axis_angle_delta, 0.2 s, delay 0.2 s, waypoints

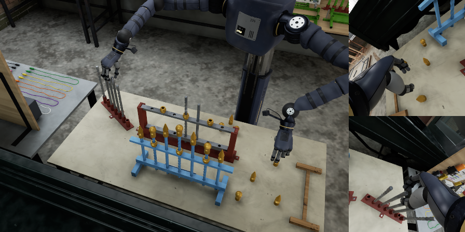R 676 -424 307, 9 -1 -100, 99 -7 9, 26, tips 14 26 125, 24 68 126, 6 67 125, -10 40 66, -21 39 59. L 420 419 143, 0 0 -100, -91 -42 0, 40, tips 15 -19 124, 24 -74 125, 6 -74 125, -10 -40 66, -21 -39 59. Base. Camera 1343 652 1252, -51 -48 -71, -68 73 -1

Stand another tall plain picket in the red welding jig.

right position: 0.0 0.0 -1.4; rotation: -0.13 -0.99 -0.07 0.1; gripper: 2.6; thumb: 0.0 0.0 0.0; index: 0.0 0.0 0.0; middle: 0.0 0.0 0.1; ring: 0.0 0.0 0.0; little: 0.0 0.0 0.0
left position: 0.0 0.0 0.0; thumb: 0.0 0.0 0.0; index: 0.0 0.1 0.0; middle: 0.0 0.1 0.0; ring: 0.0 0.0 0.0; little: 0.0 0.0 0.0
base: 0.0 0.0 0.1
